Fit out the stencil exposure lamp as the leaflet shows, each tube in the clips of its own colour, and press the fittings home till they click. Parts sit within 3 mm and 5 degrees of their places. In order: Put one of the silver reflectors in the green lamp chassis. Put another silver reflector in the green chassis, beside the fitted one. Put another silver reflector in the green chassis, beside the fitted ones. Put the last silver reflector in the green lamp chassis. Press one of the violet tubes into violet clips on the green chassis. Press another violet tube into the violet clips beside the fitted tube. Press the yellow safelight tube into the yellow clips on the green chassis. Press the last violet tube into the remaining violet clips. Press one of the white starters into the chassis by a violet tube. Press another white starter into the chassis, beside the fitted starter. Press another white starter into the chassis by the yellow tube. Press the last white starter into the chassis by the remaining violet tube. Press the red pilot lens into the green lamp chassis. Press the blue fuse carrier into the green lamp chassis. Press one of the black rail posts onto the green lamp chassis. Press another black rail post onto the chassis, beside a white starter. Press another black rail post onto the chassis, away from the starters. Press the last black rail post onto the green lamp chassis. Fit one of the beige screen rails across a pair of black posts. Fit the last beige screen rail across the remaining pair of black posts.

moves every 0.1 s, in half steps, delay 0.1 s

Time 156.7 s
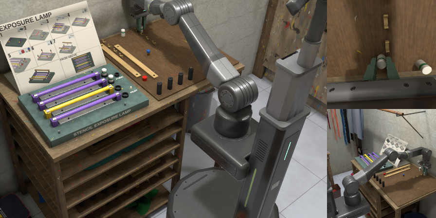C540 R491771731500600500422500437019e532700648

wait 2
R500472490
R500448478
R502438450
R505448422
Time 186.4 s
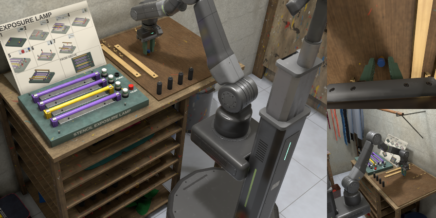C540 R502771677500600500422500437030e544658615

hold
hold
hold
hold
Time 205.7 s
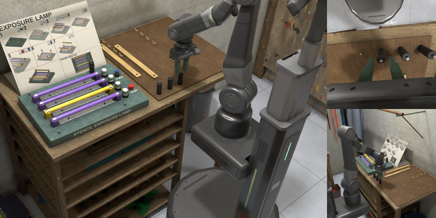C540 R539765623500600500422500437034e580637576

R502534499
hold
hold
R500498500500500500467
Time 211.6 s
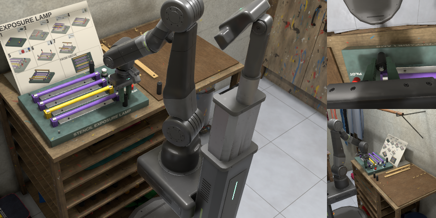C540 R481760574500600500422500437021e526636528

R500514500
R500504500
R500496500
R500494500
hold
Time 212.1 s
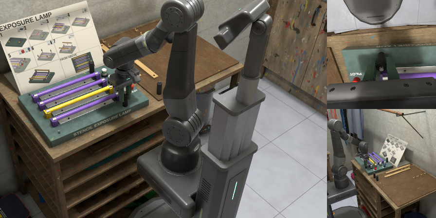C540 R481760574500600500422500437021e527636528

hold
R500500500
hold
hold
hold
R500500500500500500512
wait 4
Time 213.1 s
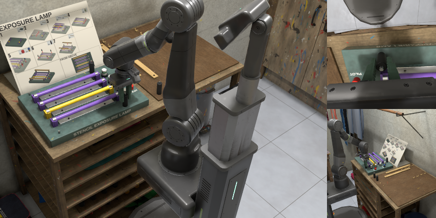C540 R481760574500600500422500437033e527636528

hold
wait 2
R500472500
R502442503500500500503
R514426510
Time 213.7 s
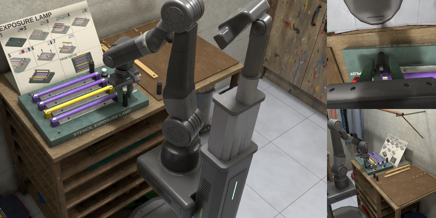C540 R481756574500600500422500437033e531636525

R527428523
R548456542
R567486561
R576500567
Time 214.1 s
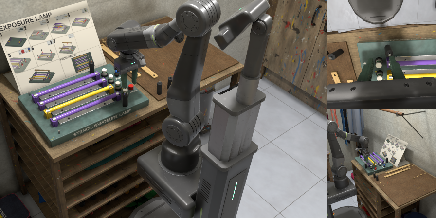C540 R489744581500600499422499437036e538636521

R579502567
R579502567
R578502568
R578500568
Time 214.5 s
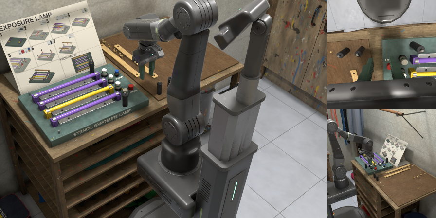C540 R506744595499600499422499437036e535636525

R578502568
R576506567
R571514563
R548532542
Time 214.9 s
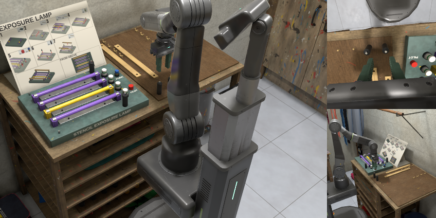C540 R524745611499600499422499437036e532636535

R522548519
R508534504
R503512501
hold
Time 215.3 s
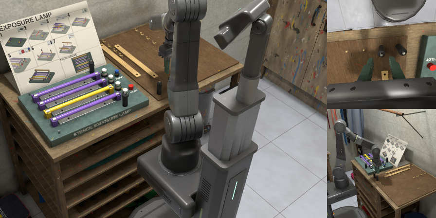C540 R527752614500600499422499437036e531637541

hold
R498534497
R499566496
R499572498500502500500
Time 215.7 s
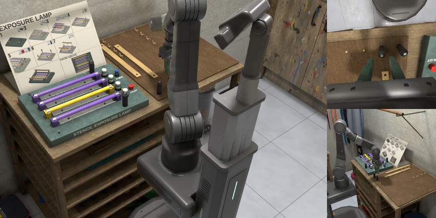C540 R527757614500600499422500437036e529638546

R499558498
R501534497
R501510497503500501500
hold
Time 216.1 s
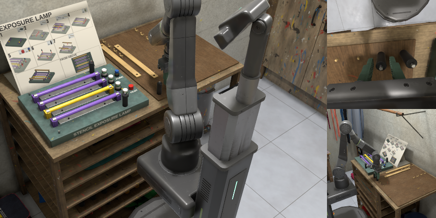C540 R527768614500600499422500438036e528640552

R499498498500500500464
hold
hold
hold
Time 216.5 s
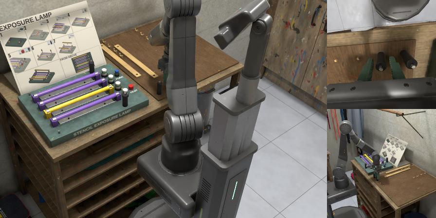C540 R527768613500600500422500438023e528640552

hold
hold
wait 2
R499472498
R496442498
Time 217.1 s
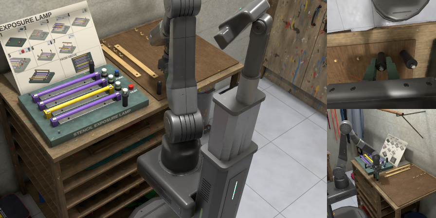C540 R527765614500600500422500438021e528640550

R481420493
R460414491
R435428486
R413450482
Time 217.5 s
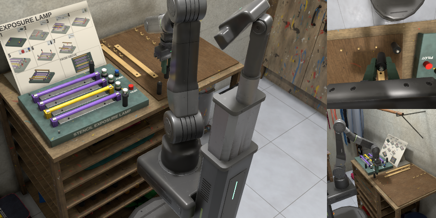C540 R519748612500600500422500438021e530637537

R400474481
R394490480
R393498478
R393500478
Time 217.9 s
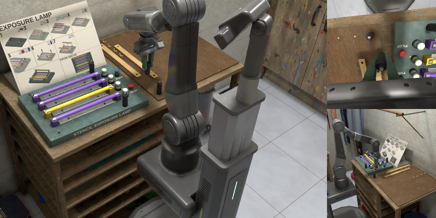C540 R496745607501600500422501438021e527637535

R393500478
R393502478
R393502478
R393502478
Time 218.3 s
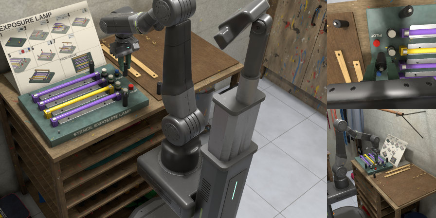C540 R470745602501600500422501438021e519638538

R393502478
R393502478
R393502478
R393500478
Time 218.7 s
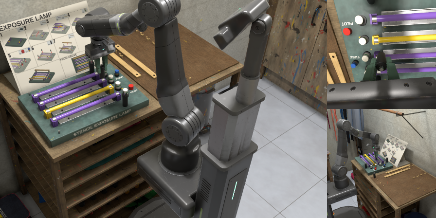C540 R450745598501600500422501438021e507641541

R393500478
R393502478
R396502478
R396500478
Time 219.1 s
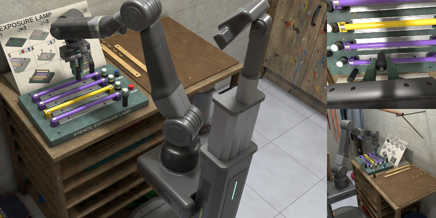C540 R423745593501600500422501438021e493647543

R396498478
R396500478
R396502478
R398506477
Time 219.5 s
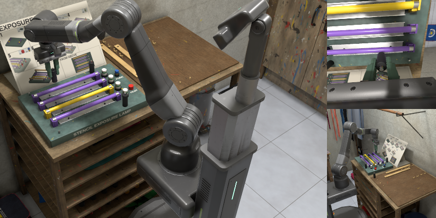C540 R403745589501600500422501438021e477655544

R401516478
R410530481
R439544488
R468546492
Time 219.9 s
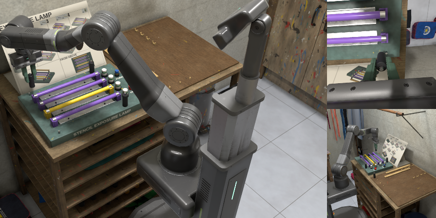C540 R384752584501600500422501438021e463667544

R492528498
R500508500
hold
hold
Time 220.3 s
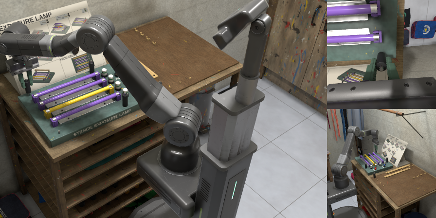C540 R382756584500600500422500438021e461669544

hold
hold
R504498499
hold
R504496499
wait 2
R503502501
R504506502
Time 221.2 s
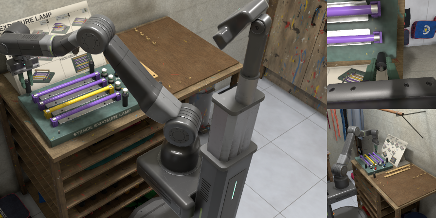C540 R383756584500600500422500438021e461669544

R504512502
R503516501
R502522499
R503526501
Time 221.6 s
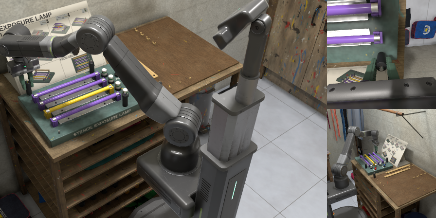C540 R383760584500600500422500438021e460670545

R503518501
R503520501
hold
R503518501
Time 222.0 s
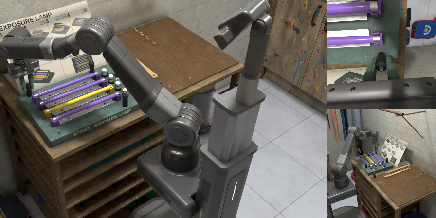C540 R383760584500600500422500438021e460670545

R503508501
R503496501
R503494501
hold
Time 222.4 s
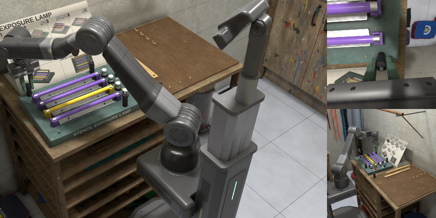C540 R383760584500600500422500438021e460670545

hold
R503494501500500500513
hold
hold
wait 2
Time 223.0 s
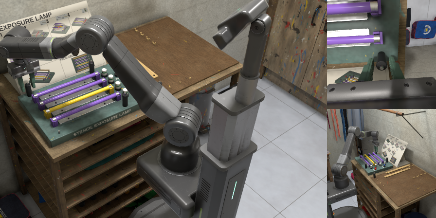C540 R383760585500600500422500438034e460670545

hold
hold
hold
R503470501
R507442500
